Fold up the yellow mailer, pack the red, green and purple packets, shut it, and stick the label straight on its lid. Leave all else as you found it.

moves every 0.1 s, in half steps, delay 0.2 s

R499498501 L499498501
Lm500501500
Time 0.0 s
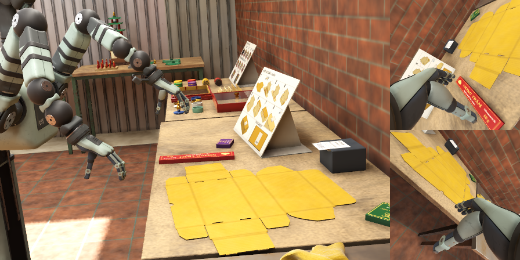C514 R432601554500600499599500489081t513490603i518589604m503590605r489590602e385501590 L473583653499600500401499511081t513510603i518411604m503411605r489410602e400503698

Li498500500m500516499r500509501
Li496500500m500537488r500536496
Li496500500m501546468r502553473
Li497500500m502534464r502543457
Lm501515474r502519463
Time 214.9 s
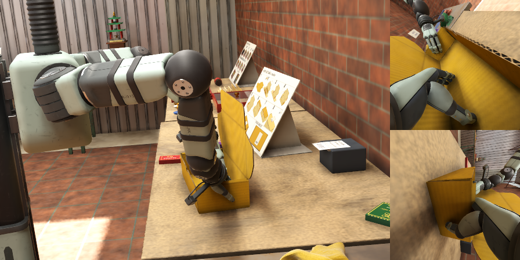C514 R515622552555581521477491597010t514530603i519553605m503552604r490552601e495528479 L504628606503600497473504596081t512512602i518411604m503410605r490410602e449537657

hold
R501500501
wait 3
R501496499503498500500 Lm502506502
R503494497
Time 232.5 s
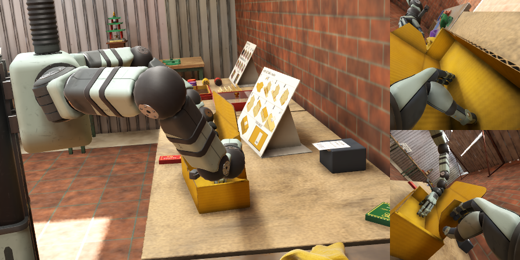C514 R514597548508575566509433574025t513520604i518558605m504558605r489559602e483532457 L504628606503600497474504597081t513512602i518411604m503411605r490410602e450537656

R499500555500520500500m499503500
R513502553499520501500i500499500r500501501 Lm499502501
R529502544500518500500m500501500
R538500536500512500500m500499500r501502501
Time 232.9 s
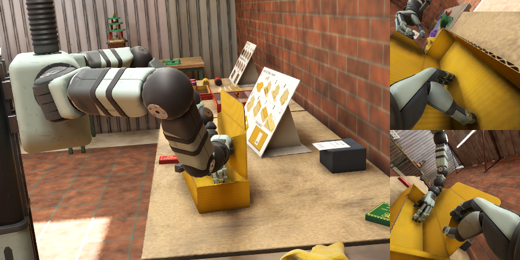C514 R511597559517574565519433572026t513520604i518559605m503559605r489558601e487533462 L504628606503600497474504596081t512511602i518411604m503411605r490410602e450537656

R527500521500506500500
hold
Rr500502500 Lm499501501
Rr499502500
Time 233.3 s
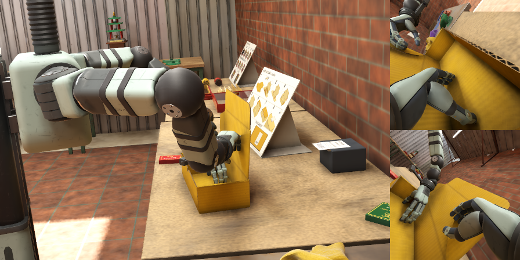C514 R517597566523574563526433569026t513520604i518559605m503559605r490558602e491535468 L504628606503600497474504597081t512511602i518411604m503411605r490410602e450537656

Rr499502500
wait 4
R497502497
R479502476500490500500
R463500450500478500500
R479500432500472500500e464490449
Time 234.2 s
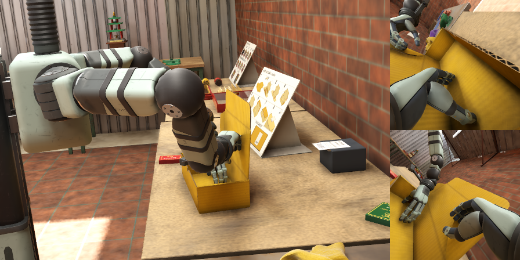C514 R517597566523574563526433569026t513520604i518559605m503559605r490560602e491535468 L504628606503600497474504597081t512511602i518411604m503410605r490410602e450537656

R504502424499472501500e463492453
R521504419499476501500
R525502426499484501500r500499500
R516502456499492501500 Lt501495500
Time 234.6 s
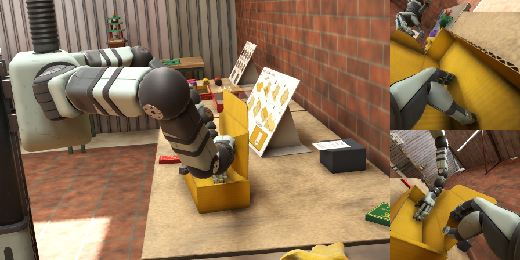C514 R512597552512574566512433573026t513520604i518559606m503559605r489560602e484532458 L504628606503600497474503597081t512511602i518411604m503410605r490410602e450537656

R505502488
R501502501
Lt502495501
hold
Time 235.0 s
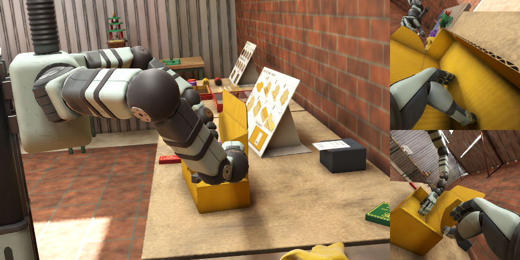C514 R516597541506574567507433574026t513520604i518559605m503559605r489560602e480532454 L504628606503600497474503597081t512511602i518411604m503410605r490410602e450537656

Lt502494502
hold
Lt502493502
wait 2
Lt502492502
Lm499502502
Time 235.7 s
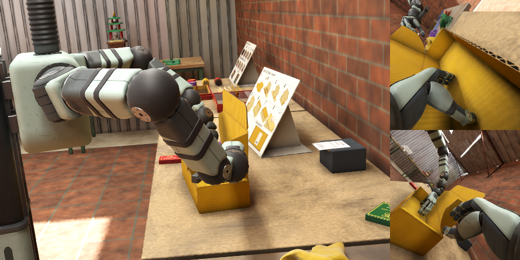C514 R516597541506574567507433574026t513520604i518559605m503559605r489560602e480532454 L504628606503600497474504597081t513511602i518411604m503410605r490410602e450537656

hold
hold
hold
hold
hold
Lm499502501
Lt502493502
hold
hold
hold
Lm499501501
Lt503493501
hold
hold
Lt503494501
Lt503495501
hold
Lm498502501
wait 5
R456500496t500496500i500504500m500504500r500503500 L490520507t500487504i500503501m499504501r500503500
R417500494497500500500t500492500i500507500m500508500r500507500 L490506504t500485503i500507501m500508500r500507500
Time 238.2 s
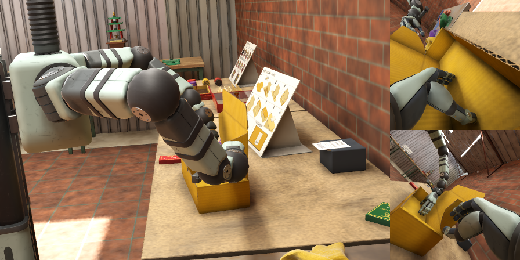C514 R516597541506574567507433574026t513520604i518559606m503559605r489560602e480532454 L504628606503600497474503597081t513511602i518411604m504410605r490410602e450537656

R419494514487504501500t500490501i500510500m500510500r500510500 L491494502t500482502i500510501m500511500r500509500
R437494541477506505500t500489500i500511500m500511500r500511500 L493476501497500500500i500510500m500513500r500510500
R463496555470506506500t500489500i500511500m500511500r500511500 L490440507t500488500i500510500m500510500r500510500
R483496561466506507500t500488500i500511500m500511500r500511500 L485408511t500491500i500510500m500510500r500511500
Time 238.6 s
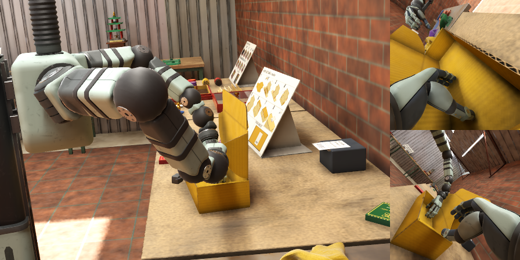C514 R505597540506576565508435575036t513515604i518564606m503564605r489564602e474530448 L503628606502600498474502597078t512506604i518417606m503414605r490415602e449536657

R492496566466506507500t500489500i500510500m500510500r500510500 L482396510t500490500i500510500m500510500r500511500
R495496566467508505500 L481398512497500500500t500490500i500510500m500511500r500511500e462446521
R495496566467508505500 L481406530492498497500t500498500m500511500r500510500e449466533
R495496566467508505500 L483418550485494495500t500498500i500505500m500505500r500505500
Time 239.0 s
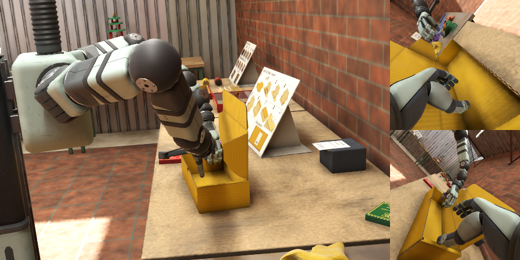C514 R498597554506590542515457589068t512499605i518580606m503580605r489580602e482518460 L501611608502600497474504597044t513487605i518432606m503430605r490431602e443524661

R496498571466506507500 L486442572476490492500t500497500i500504500m500504500r500504500
R499506574468504507500 L490464584471486489500t501489498i500507499
R509526576474494504500 L493472587471486489500t500501500i500502500m500501500
R516546574480484502500 L493474585471486489500t500499500i500501500
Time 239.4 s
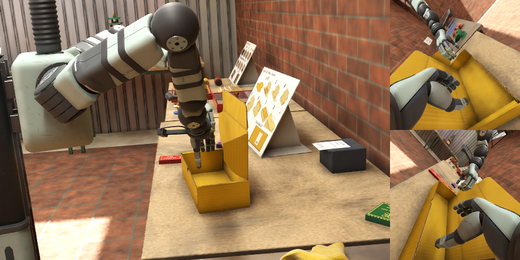C514 R498597567503598518521482596074t512496604i518583606m503583605r489583602e490504485 L498593618507599486470515594031t513482605i518439606m503439605r490439603e429520670

R523562568490474501500 L494474583468486488500t499503501i500498500m500501500
R528572558499470501500 L494472583468486488500
R533580543500474500500 L494472583470486487500t500501500
R532582530501482499500 L500476578472486487500
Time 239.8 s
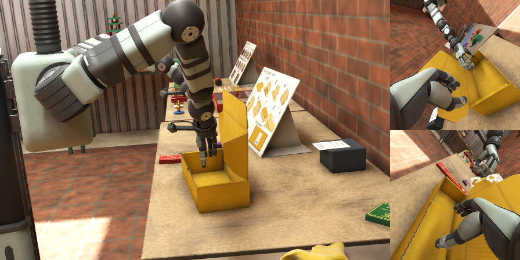C514 R501606584500600502511498599074t512496604i518583606m503583605r489583602e494506511 L497587637519592465463540584026t513480604i518442605m503441605r490441603e414527677

R519562515e513568520 L534486553483492493500
R506540500501498499500 L571496525
R503530494 L592500509
R500530494 L588504504
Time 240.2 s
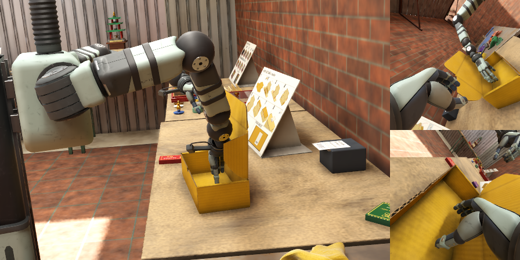C514 R507622592500600502497498600074t512496604i518583606m503583605r489583602e498522520 L500581653530581450460558571027t513480604i518441605m503441605r490441603e411534679

R497530497 L549528488
R496528498 L510550469
R495530494 L493562463
Rt499506502 L496560463
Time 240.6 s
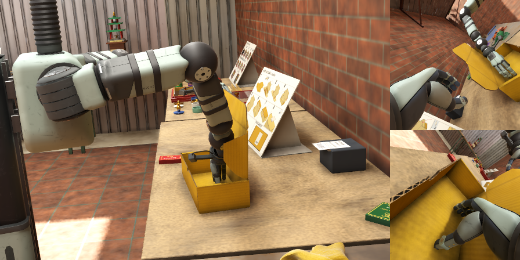C514 R508627592500600503497497600076t513494604i518583606m503583605r489583602e498527521 L517583655529581450460558571027t513480604i518441605m503441605r490441603e429540672

Rt500507502m501502501 L501538475
Rt500508502m502503501
Rt499509502i499500499
Rt499510502
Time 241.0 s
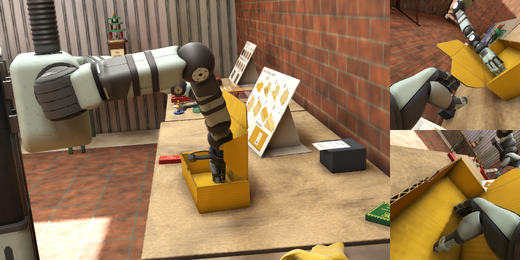C514 R508628593501600503497497600079t513491603i518583606m503581604r489583602e498528522 L516596647530581450460558571027t513480604i518441605m503441605r490441603e430545671

Rt499511502m501504502
R495528488t499512502 L501500499
R495528488t499512502 L503502500
Rt499512502i500500501
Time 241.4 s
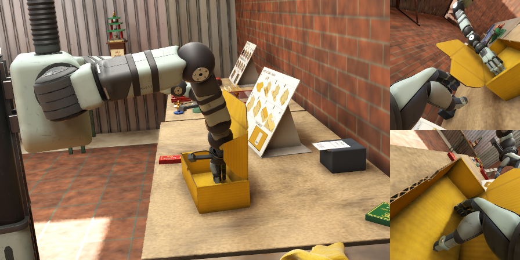C514 R508628593501600503497497600078t513491604i517582605m503582605r489583602e498527522 L516596647530581450460558571027t513480604i518441605m503441605r490441603e429545671

Rt498513502
hold
Rt498514502
hold
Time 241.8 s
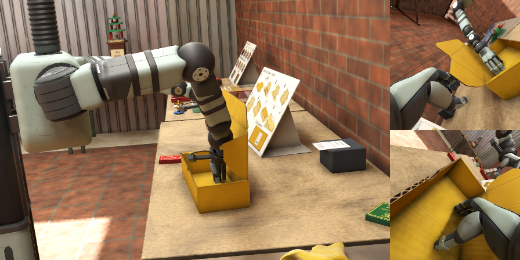C514 R508628592501600503497497600078t513493604i517583605m503583605r489583602e498527522 L516596647530581450459558571027t513480604i518441605m503441605r490441603e430545671

Rt498515502
R495526491m501503500
Rt498516501
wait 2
Rt498516502
Rm501500501
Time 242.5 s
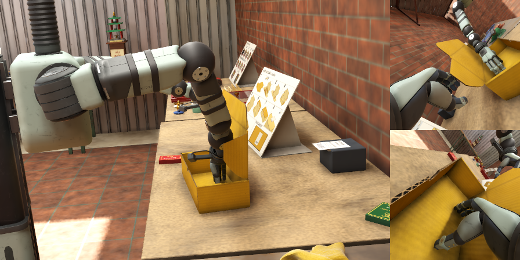C514 R508628592501600502497498600077t513494604i517583606m503584605r489583602e498527522 L516596647530581450459558571027t513480604i518441605m503441605r490441603e430545671

Rt497516502 L490504495
L470510487500502500500
Rt497517502m501500501 L456510481497504500500
Rm501499501 L451506479494506497500
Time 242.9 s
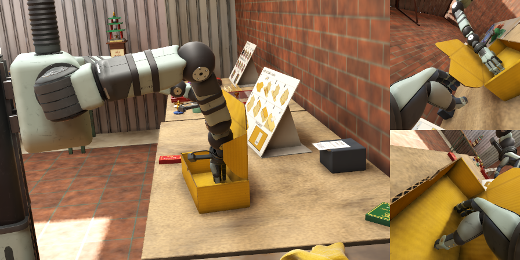C514 R508628592501600502497498600077t513494604i517583606m503585605r489583602e498527522 L514596647530581450460558571027t513480604i518441605m503441605r490441603e429545672

L455504474492508497500
Rt497518502 L461502465492508497500e467512511
L470502457492508497500e477512507
Rm502499501 L477502451492508497500
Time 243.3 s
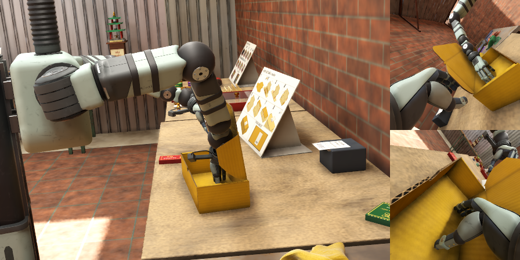C514 R508628592501600502497498600077t513494604i517583606m503584605r489583602e498527522 L505598642529579446463561570026t513480604i517442605m503441605r490441603e421544675

Rt497519502 L484502447493502495500i501498501
Rm502498501 L487502444496492498500i501497501
L490502444499486499500
L494500443500482500500i500499500
